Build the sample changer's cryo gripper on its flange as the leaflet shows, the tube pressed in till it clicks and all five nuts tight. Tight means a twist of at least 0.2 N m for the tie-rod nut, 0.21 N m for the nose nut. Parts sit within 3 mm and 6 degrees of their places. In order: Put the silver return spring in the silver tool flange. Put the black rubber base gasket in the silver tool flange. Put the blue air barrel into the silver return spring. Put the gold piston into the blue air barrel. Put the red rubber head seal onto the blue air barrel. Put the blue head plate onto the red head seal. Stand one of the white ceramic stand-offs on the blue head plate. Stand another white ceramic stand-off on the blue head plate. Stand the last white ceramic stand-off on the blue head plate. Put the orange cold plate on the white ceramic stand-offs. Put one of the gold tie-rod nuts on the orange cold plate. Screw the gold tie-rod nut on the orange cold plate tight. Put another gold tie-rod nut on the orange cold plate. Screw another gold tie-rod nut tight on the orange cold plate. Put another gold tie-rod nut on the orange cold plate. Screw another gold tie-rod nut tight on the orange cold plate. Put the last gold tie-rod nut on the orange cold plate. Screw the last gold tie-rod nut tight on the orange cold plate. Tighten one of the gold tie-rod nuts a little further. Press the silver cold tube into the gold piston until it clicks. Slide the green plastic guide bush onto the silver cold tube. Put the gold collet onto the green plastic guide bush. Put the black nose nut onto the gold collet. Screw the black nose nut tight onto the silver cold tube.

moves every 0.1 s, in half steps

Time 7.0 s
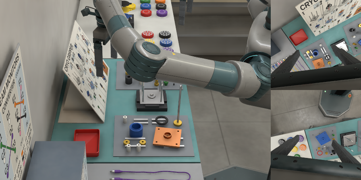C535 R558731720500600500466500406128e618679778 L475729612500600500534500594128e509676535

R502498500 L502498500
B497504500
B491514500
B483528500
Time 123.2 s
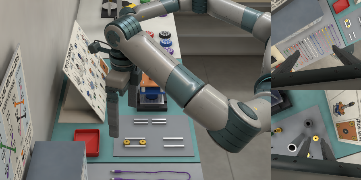C535 R493791706500600500412500548037e576710724 L493696491500600500534500594128e559668452

R504510501
R504520499
R504528499
R502528500
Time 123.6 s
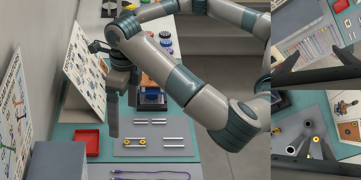C535 R493794706500600500412500548037e576712724 L493696491500600500534500594128e559668452

R502526500500500500500
R502524502
hold
hold
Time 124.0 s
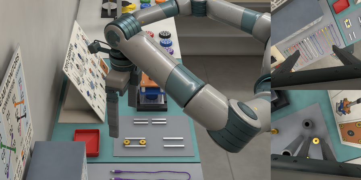C535 R493798706500600500412500548037e575714723 L493696491500600500534500594128e559668452

hold
R502500502500500500475
hold
hold
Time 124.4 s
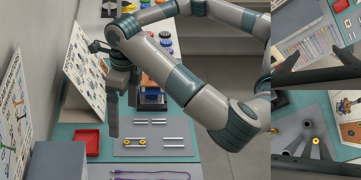C535 R493798706500600500412500548023e575714723 L493696491500600500534500594128e559668452

R502498500
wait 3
R502482502
R502460502
R502428502
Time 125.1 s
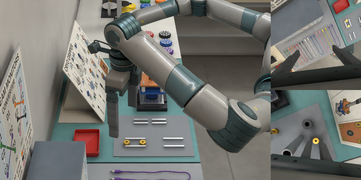C535 R493796706500600500412500548023e575713723 L493696491500600500534500594128e559668452

R504400499e502446498
R506380490500494500500e505434497
R512374479500486500500e503434495
R520388459500474500500e503442495
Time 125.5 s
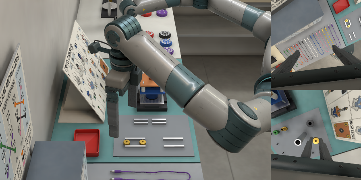C535 R493779704500600500411500546023e577703724 L493696491500600500534500594128e559668453

R524410442500464498500e505450493
R529434428500456498500e500464492
R530452422500454498500
R532464419500452498500
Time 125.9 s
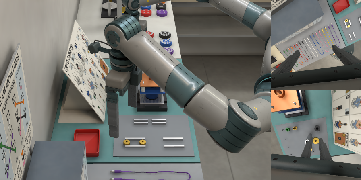C535 R497766694500600500403500525023e578696723 L493696491500600500534500594128e559668453

R532468419500452500500
R532472421498452500500
R532472421498452500500
R532470421498452498500
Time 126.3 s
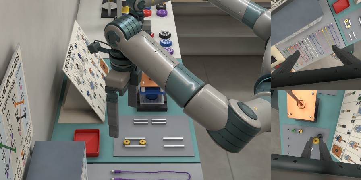C535 R502762681500600500400500498023e577693722 L493696491500600500534500594128e559668453

R532470421500452498500
R532470421500452498500
R531472424500454500500
R527478435500460500500
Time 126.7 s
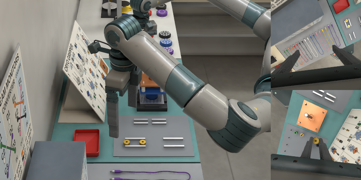C535 R507757668500600500404500471023e575691719 L493696491500600500534500594128e559668453

R522482450500470500500
R514488470498480498500
hold
hold
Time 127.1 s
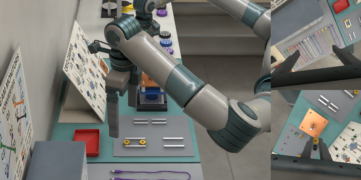C535 R510755661501600500409501457023e574690717 L493696491500600500534500594128e558667453

R504498499500500500500
hold
hold
hold
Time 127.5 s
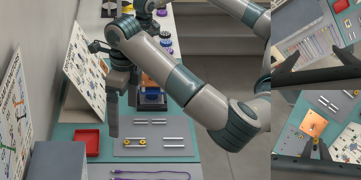C535 R510755661501600500410501457023e573690717 L493696491500600500534500594128e559667453

R502512502e498502498
R502524502
R502534502
R502538502
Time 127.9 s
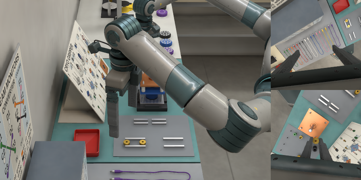C535 R510757661501600500410501457023e573690717 L493696491500600500534500594128e559667453

R502534502
R502528502
R502522502
R502520502
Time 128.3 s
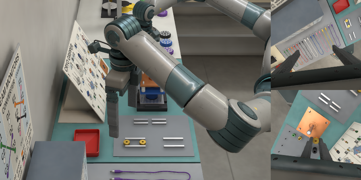C535 R510763661501600500410501457023e573693718 L493696491500600500534500594128e559667453

R502518502
R502516502
hold
hold
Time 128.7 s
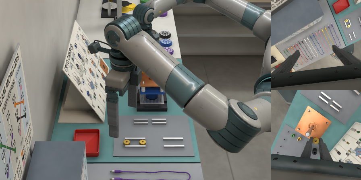C535 R510766661501600500410501457023e573695718 L493696491500600500534500594128e559667453

R502502502
hold
hold
R502502502500528502500
R502502502500558502500
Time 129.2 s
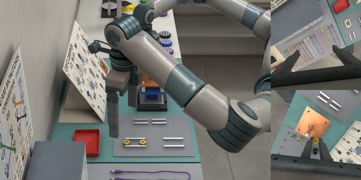C535 R510766661501600500407501464023e573695718 L493696491500600500534500594128e558667453

R502502502500592502500
R502502502500614500500e499484494
R502502502500628500500
R502502502500634500500
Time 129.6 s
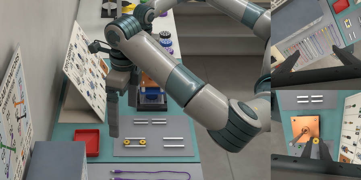C535 R510766661501600500401501516023e573693718 L493696491500600500534500594128e558667453

R502502502502636502500
R502502502502636500500
R502502502502636500500e498480490
R502502502500636500500
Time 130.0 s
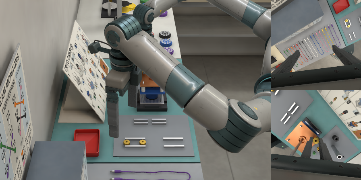C535 R510766661501600500448500585023e573690717 L493696491500600500534500594128e558667453

R502502502500636502500
R502502502502636502500
R502502502502636500500e497478488
R502502502502636500500
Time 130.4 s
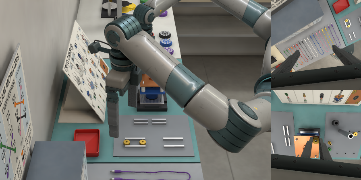C535 R510766661500600500521500598023e574686716 L493696491500600500534500594128e558667453

R502502502502636500500
R502502502502636500500
R502502502502636500500e496472482
R502502502502636500500
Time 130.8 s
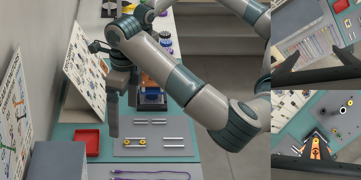C535 R510766661500600500577500563023e574682715 L493696491500600500534500594128e558667453

R502502502502636500500
R502502502502636500500
R502502502500636500500
R502502502500628500500
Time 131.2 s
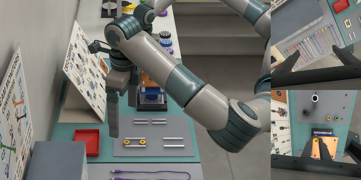C535 R510766661500600500598500483023e574678712 L493696491500600500534500594128e558667453

R502502502500592500500e497478484
R502502502500552500500
hold
hold
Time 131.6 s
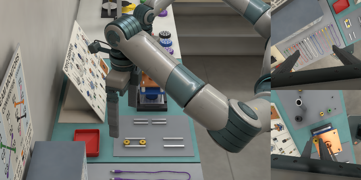C535 R510766661500600500588500453023e574674711 L493696491500600500534500594128e558667453

hold
hold
R502502502500470500510
R502502502500436500509
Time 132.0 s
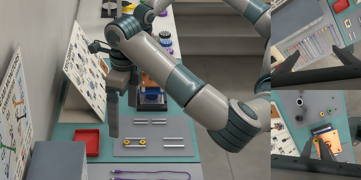C535 R510767661500600500591500459033e574674711 L493696491500600500534500594128e558667453

R502502502500398500500
R502498502500374500500
R504498501500360500500
R504498501500354500500
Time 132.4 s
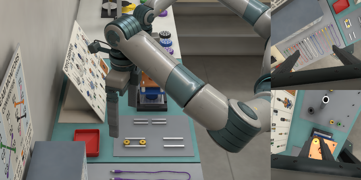C535 R510767661500600500598499518032e574679713 L493696491500600500534500594128e558667453

R502498502500354500500e496530509
R502498502500354500500
R502498502500352500500
R502500502498352500500
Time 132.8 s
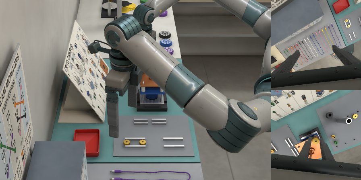C535 R510767661500600501544499590032e574684715 L493696491500600500534500594128e559668453

R502500500498352500500e495528507
R502498500498354500500
R502498502500352500500
R502498502500352500500
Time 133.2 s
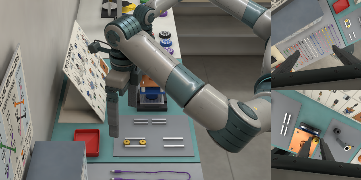C535 R510767661500600500463500593032e573688717 L493696491500600500534500594128e559667453

R502500502500352500500
R502500502500354500500e497520503
R502498502500354500500
R504498499500352500500
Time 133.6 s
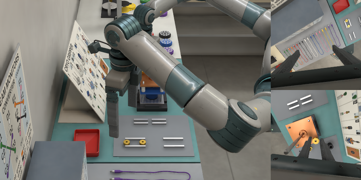C535 R510767661500600500406500535032e573692718 L493696491500600500534500594128e559668453

R504498501500352498500
R502498502500352498500
R502498502500352498500e496518501
R502500502498352500500
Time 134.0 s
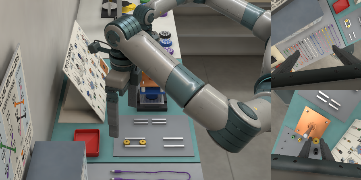C535 R510767661501600500411501453032e573696718 L493696491500600500534500594128e559667453

R502498500498352500500
R502500502500354500500
R502498500500354500500e493514495
R502500502500354500500
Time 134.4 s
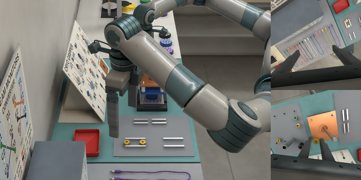C535 R510767661501600500475500403032e572698719 L493696491500600500534500594128e559667453

R502498500500352500500
R504498501500360500500
R504498501500398500500
hold
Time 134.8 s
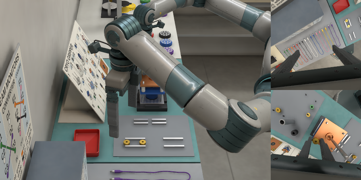C535 R510767661501600500544500410032e572701719 L493696491500600500534500594128e559668453

R502498502500478500500
hold
hold
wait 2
R502498500500500500480
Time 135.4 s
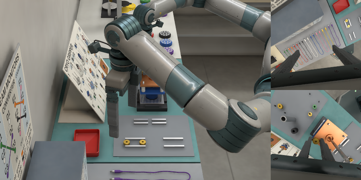C535 R510767661501600500549500413032e572701719 L493696491500600500534500594128e559668453

hold
hold
hold
R502498502500518500500
R502498502500546500500e500492498
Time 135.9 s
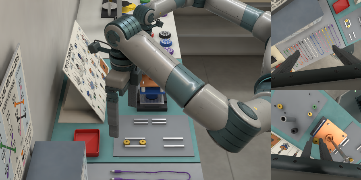C535 R510767661501600500549500413024e572701719 L493696491500600500534500594128e558668453

R502498502500582502500
R502498502500612502500
R502498502500632502500
R502498502500642500500e499486496
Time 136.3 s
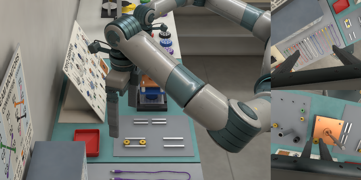C535 R510767661500600500494500400024e572699719 L493696491500600500534500594128e559667453

R502498502500646500500
R502498502500648500500
R502498502500648500500
R502498502502648500500e499484494
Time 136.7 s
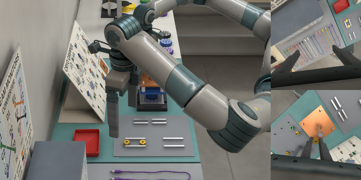C535 R510767661501600500423500437024e573697718 L493696491500600500534500594128e559667453

R502498502502648500500
R502498502502646500500
R502498502500646502500e501482496
R502498502502646500500
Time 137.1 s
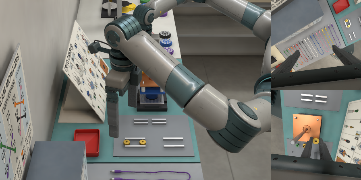C535 R510767661500600500401500515023e573694718 L493696491500600500534500594128e558667453

R502498502502648500500
R502498502502648500500e498476490
R502498502502648500500
R502498502502648500500
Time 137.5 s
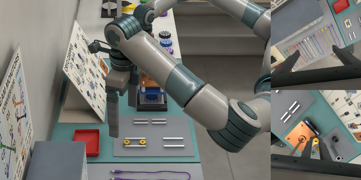C535 R510767661500600500445500583023e573690717 L493696491500600500534500594128e558667453

R502498502502648500500
R502498502502648502500e500476490
R502498502502646502500
R502498502502646500500
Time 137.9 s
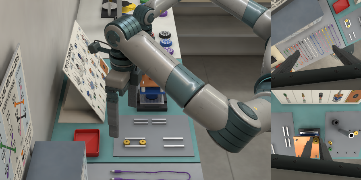C535 R510767661500600500525500597023e574686716 L493696491500600500534500594128e558668453

R502500502502646500500e499470486
R502500502502648500500
R502500502502648500500
R502500502502648500500
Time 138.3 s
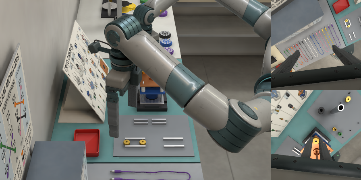C535 R510767661500600500588500547023e574682714 L493696491500600500534500594128e558667453

R502500502502648500500
R502500502502648500500
R502500502502622500500e495472479
R502500502502578500500
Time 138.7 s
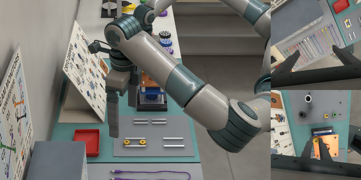C535 R510767661500600500595500468023e574677712 L493696491500600500534500594128e558667453

hold
hold
hold
hold
